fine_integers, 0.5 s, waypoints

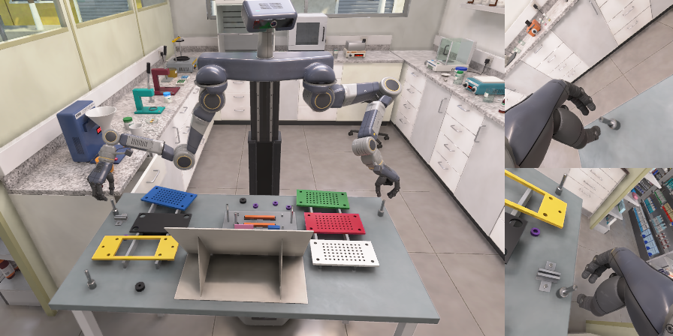R 273 -642 101, 0 0 -100, 94 -34 0, 26, tips 15 26 125, 24 67 125, 6 67 125, -10 40 66, -22 39 59. L 258 480 102, 0 0 -100, 0 -100 0, 26, tips 15 -26 124, 23 -67 125, 6 -67 125, -10 -40 66, -21 -39 60. Base. Camera 1283 -4 854, -85 -4 -52, -3 100 -2
27252,-64246,10105,-25664,-18056,0,2607,1499,2622,12464,2394,6731,12509,630,6727,12541,-982,4008,6591,-2158,3935,5943,25768,48025,10151,31377,-72,4,2606,1462,-2631,12434,2328,-6748,12509,615,-6725,12530,-987,-4036,6588,-2146,-3866,5962,0,0,0

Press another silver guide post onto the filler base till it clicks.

27319,-63219,8166,-25731,-17943,18,2610,1512,2691,12443,2394,6691,12507,628,6735,12538,-985,4018,6572,-2104,3949,5854,25738,48090,10160,31378,-60,1,2624,1470,-2618,12434,2326,-6754,12507,613,-6732,12527,-989,-4040,6552,-2109,-3912,5925,0,2,1
